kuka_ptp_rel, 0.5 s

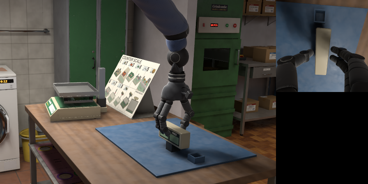R joints 96 47 -125 81 -60 8 -51, 829 -483 91, 0 -1 -100, -100 7 0, 53, tips 0 -38 176, 15 37 178, -15 37 178. Torso joints 893. Base. Camera 44 -1461 493, 53 82 -21, 85 -53 3

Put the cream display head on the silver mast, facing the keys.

PTP_REL {A1 0.24, A2 -0.44, A3 -1.18, A4 -0.26, A5 0.97, A6 0.47, A7 0.27}
GRIP(53.0)
SET_torso({t1 -1.2})
